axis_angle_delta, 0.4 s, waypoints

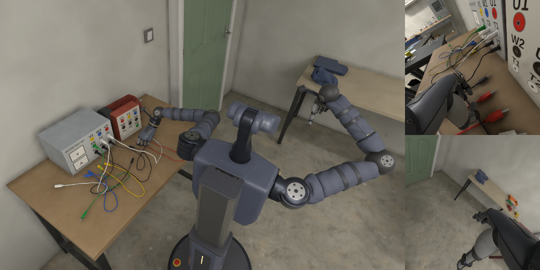R 506 -186 397, 0 0 -100, 100 0 0, 96, tips 15 -12 123, 21 106 124, 4 106 125, -13 107 122, -28 104 102. L 207 630 22, 0 21 -98, 100 2 0, 8, tips 18 -31 107, 18 -63 108, 6 -44 74, -10 -40 66, -21 -39 59. Base. Camera -583 -149 1107, 66 32 -68, 49 -87 7

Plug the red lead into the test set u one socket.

right position: 0.0 0.0 0.0; thumb: 0.0 0.0 0.0
left position: 0.0 1.0 -1.5; rotation: -0.04 0.01 -1.00 14.6; gripper: 0.8; thumb: 0.0 0.0 0.0; index: 0.0 0.0 0.0; middle: 0.0 0.0 0.0; ring: 0.0 0.0 0.0; little: 0.1 0.0 -0.1
base: 0.0 0.0 0.0
